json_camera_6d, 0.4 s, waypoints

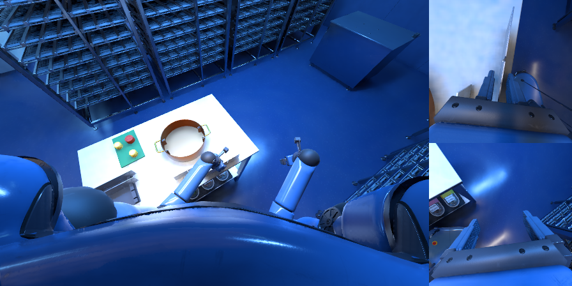R 424 90 787, 22 13 97, 95 -26 -18, 94. L 51 135 903, 36 26 90, 51 75 -42, 28. Base. Camera 903, 0 -49 -87
{"right": {"position": [0.424, 0.090, 0.787], "rotation": [-0.226, -0.957, 0.180, 0.948, -0.259, -0.184], "gripper": 0.094}, "left": {"position": [0.051, 0.135, 0.903], "rotation": [0.781, -0.608, -0.141, 0.509, 0.751, -0.421], "gripper": 0.028}, "base": [0.000, 0.000, 0.000]}

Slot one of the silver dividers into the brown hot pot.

{"right": {"position": [0.424, 0.089, 0.788], "rotation": [-0.225, -0.957, 0.186, 0.949, -0.258, -0.182], "gripper": 0.094}, "left": {"position": [0.051, 0.137, 0.906], "rotation": [0.775, -0.617, -0.137, 0.519, 0.745, -0.419], "gripper": 0.000}, "base": [0.000, 0.000, -0.001]}
